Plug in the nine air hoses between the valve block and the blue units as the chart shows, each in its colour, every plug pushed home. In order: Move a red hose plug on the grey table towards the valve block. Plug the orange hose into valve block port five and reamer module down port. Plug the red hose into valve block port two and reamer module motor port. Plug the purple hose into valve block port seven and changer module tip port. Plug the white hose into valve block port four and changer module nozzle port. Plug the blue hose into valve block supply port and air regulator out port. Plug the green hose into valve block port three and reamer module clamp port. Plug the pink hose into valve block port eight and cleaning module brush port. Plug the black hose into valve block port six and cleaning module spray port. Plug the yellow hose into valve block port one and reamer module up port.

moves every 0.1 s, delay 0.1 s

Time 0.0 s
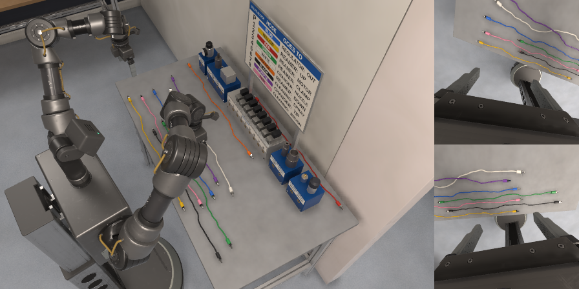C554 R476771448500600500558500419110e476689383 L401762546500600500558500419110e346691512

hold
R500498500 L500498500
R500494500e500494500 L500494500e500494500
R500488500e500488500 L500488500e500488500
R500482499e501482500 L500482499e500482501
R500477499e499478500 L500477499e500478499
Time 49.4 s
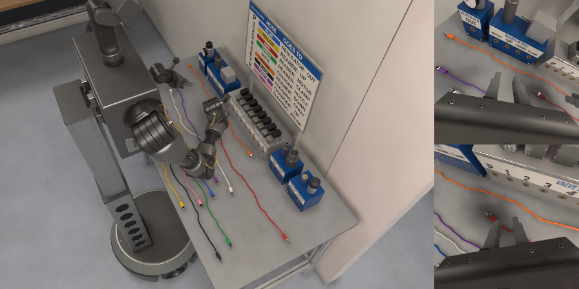C554 R502836536518589542585508448025e481791438 L462822586556572542567492426026e363795528

R511501488499520502500 L497508528494488503500
R511501488500520501500 L497507528494488502500
R512501487500520501500 L497507528494487502500
R511501487499520502500 L497507527495488502500
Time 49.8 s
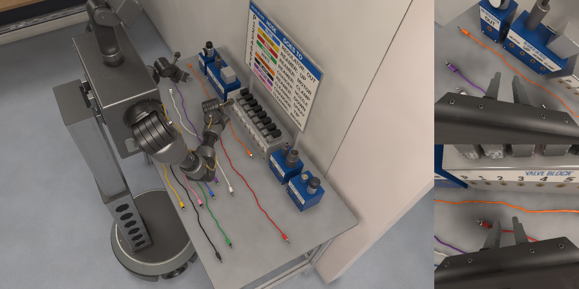C554 R507837531527590535567509426025e482792435 L461825597546577545579488440026e370797533

R511501487499521502500 L497507526495488501500
R511501488500521502500 L497507526494487501500
R511501488500520501500 L497507526494487501500
R511501488500520501500 L498507526495488501500
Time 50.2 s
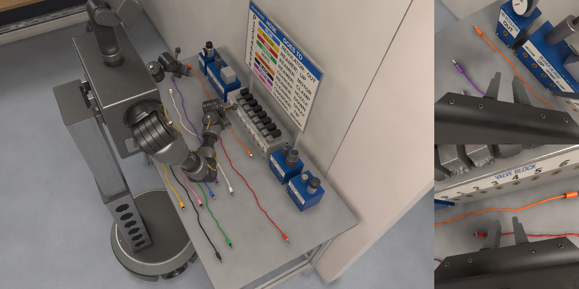C554 R511837526533591526542511410025e484791435 L460828608537581546588485456026e379799536

R511501488500521502500 L497507526495488500500
R511501487500521502500 L497507525495487500500
R511501487501520502500 L497506524495487500500
R511501487501520501500 L497506524495487500500
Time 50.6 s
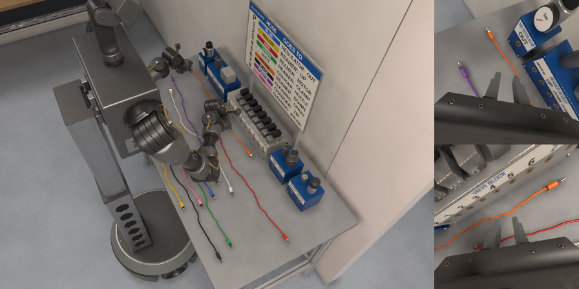C554 R516837521537591517514512402025e486790435 L458831618529584545595482473026e386799542

R511501488500520501500 L498506524495487500500
R511501488500521501500 L498506524495487499500
R511501487501521502500 L498506523496487499500
R511501487501520502500 L497506522496487499500
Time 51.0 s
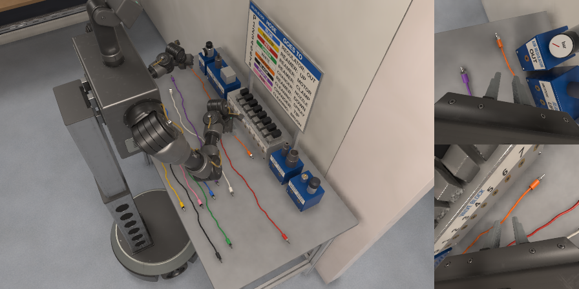C554 R520838516538592506485513402025e488789436 L458834627521587544598480492026e393798548

R511501487501520501500 L497505522496488499500
R510501488501521501500 L498506522496488499500
R511502488502521501500 L498506522496487498500
R511503488502520501500 L498506522496487498500
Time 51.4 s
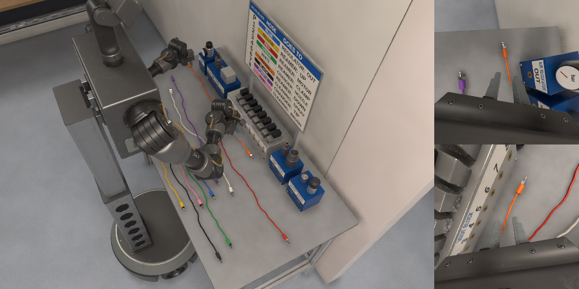C554 R525839511537593497457514411025e489789437 L457837637515589542597478511026e399796554

R511503487502520501500 L498506521496487498500
R510502487501520501500 L498505520496487498500
R510502488501521500500 L498505518497488498500
R510503489501520500500 L498505517497490498500
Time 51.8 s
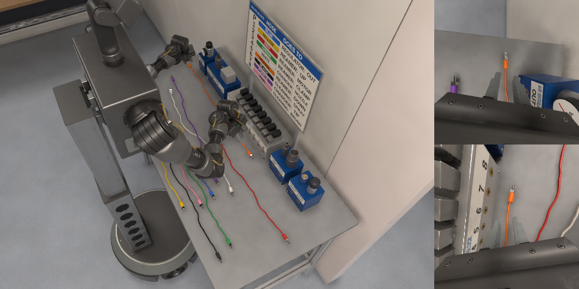C554 R528840506534594490436515425025e490788437 L456839644511591539593477527026e405794559

R510504489502519500500 L499504514498491499500
R509504489502518500500 L499503513498492499500
R507503490501515500500 L498503511499493499500
R506503492501512500500 L498502510499494498500
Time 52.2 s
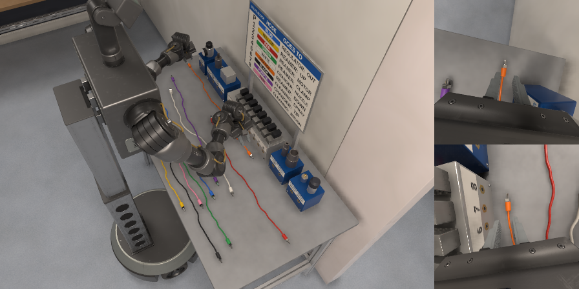C554 R533841502530594483417517447025e491787439 L455841650508592538588476540026e410791565

R506503493501509500500 L499502509499496499500
R505503494501506500500 L500502508
R503501496500503500500 L500501505500499500500
hold
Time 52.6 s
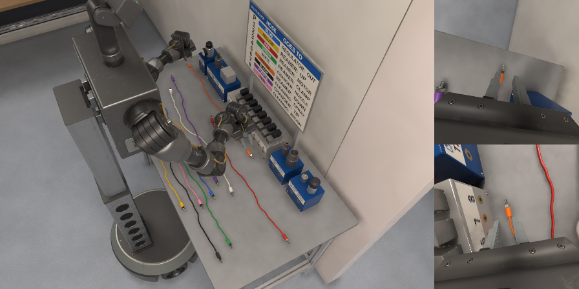C554 R535842499528594481412517455025e491787439 L455842654507593537586475544026e412789567

hold
hold
R502505497500500499500 L501505498
R504510494501501498500 L502511496499499501500
R506516492502502497500 L504516494499499502500
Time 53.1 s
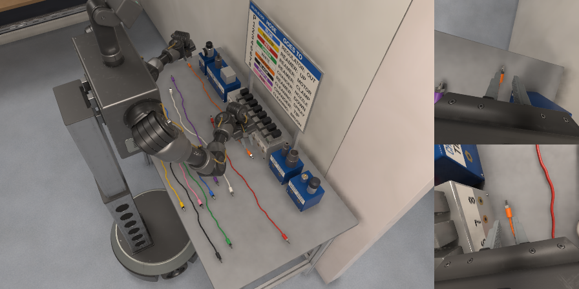C554 R535843499529594481412518455025e491787438 L455843653507593537586476544026e413789567

R506518491502502497500 L504518494499499503500
R505518493 L503518495
R503516495 L502515498
R501512498500500499500 L501512499
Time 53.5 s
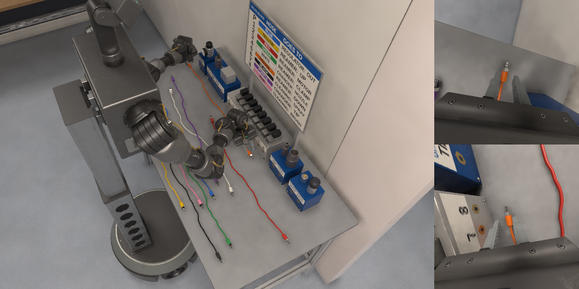C554 R538850496531593482412521458025e489789437 L457850651504593536586479546026e415789567

R500508499 L500508499500499501500
R498504499499500502500 L498505498498500503500
R495503497497500506500 L496502498497500506500
R492504496495500511500 L494502497495500509500
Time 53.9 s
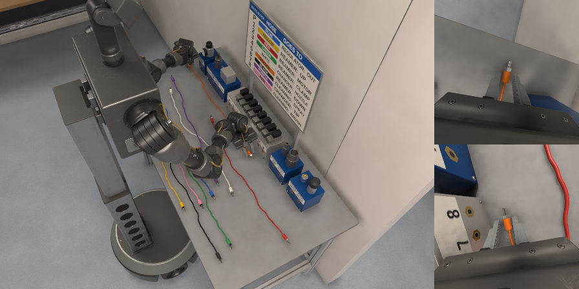C554 R537853495530594482412520457025e488789439 L456853650501594534587482546026e416788568

R490504495494500513500 L493503496494500511500
R490504495495500512500 L493502496495500510500
R492504496496500509500 L494501497496500508500
R494504497 L497501498
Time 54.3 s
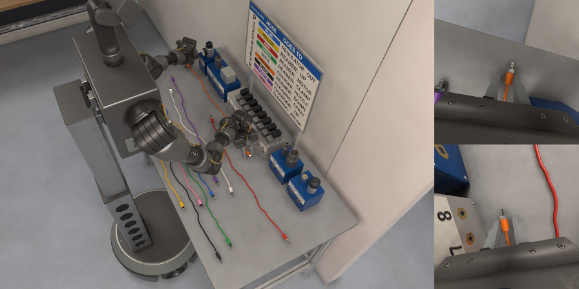C554 R535854494515596475410503457024e487787444 L454855649488595528588497547026e417784574

R496504498 L498501499
hold
hold
hold
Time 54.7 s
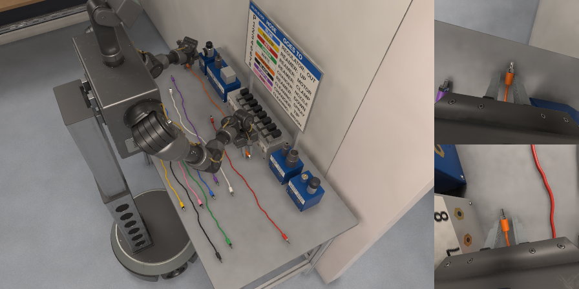C554 R534854494514596474410501456024e487787444 L453855649486595527588500547026e418784574

R496504498499500501476 L500501500500500500474
hold
hold
L500501500
hold
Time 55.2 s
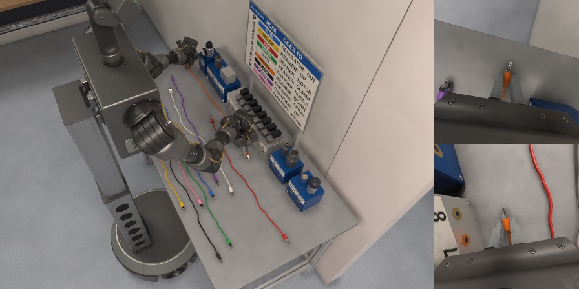C554 R534854493513595473410500456013e487787444 L453855649486595527588500547014e418784574

hold
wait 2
R500495499500498500500 L501492499500502500500
R501486497501495500500 L503482496500504500500
R504472492501490499500 L505470490500508501500
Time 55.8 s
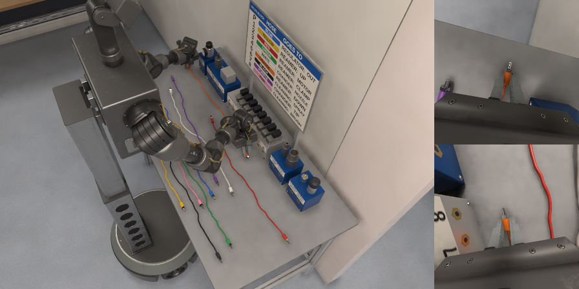C554 R533853493514595473411500455013e488788442 L453853648487595527589500545014e415785573

R505465484501487498500 L507464481500512501500
R509466474501484498500 L509466470500515501500
R511473469502482498500 L512473461500516501500
R509482473502480498500e496507461 L513483461499517501500
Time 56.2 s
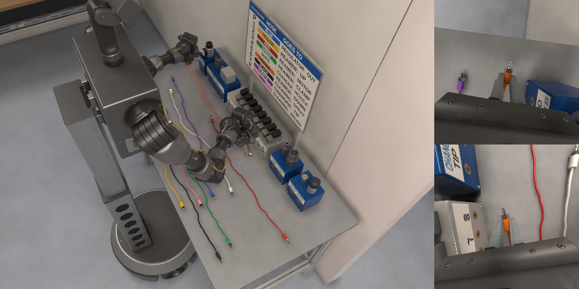C554 R536840486521596479421503438013e491790426 L456840640491595529596500529014e406789571

R505489483502480498500e491507470 L512490466499518501500
R500495494501480498500e489506481 L510495472500519501500
R497497501501479499500e489505487 L509498474500520501500
R495498506502479499500 L509499476500519500500
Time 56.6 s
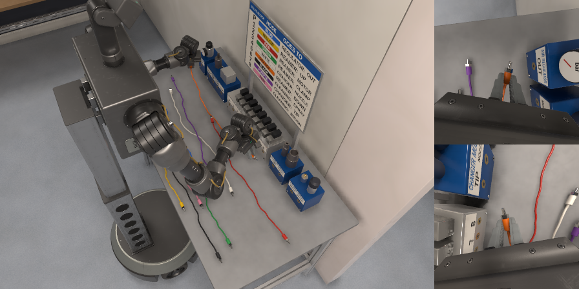C554 R538836480528595488442507419013e487792417 L461836626497595531600502504014e400792566

R494499508502480499500 L509499477500519500500
R492500510501480499500 L510499477500520500500
R491500513501479500500 L509500477500520500500
R490500517500479500500 L510501477500520500500
